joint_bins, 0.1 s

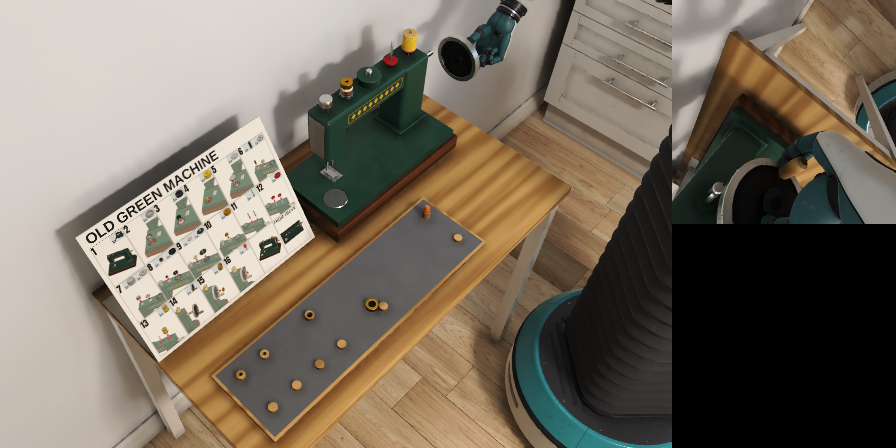R joints 3 53 81 98 -59 115, 485 -435 191, 72 70 -5, -4 -3 -100, 54, tips 15 14 124, 24 83 125, 6 83 125, -10 43 56, -22 42 51. Torso joints 427. Base. Camera 796 826 1222, -1 -61 -80, -100 1 0

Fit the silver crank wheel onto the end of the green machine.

135 125 121 125 123 125 103 128 128 128 128 128 128 128 128 128 128 128 128 128 128 128 128 128 128 128
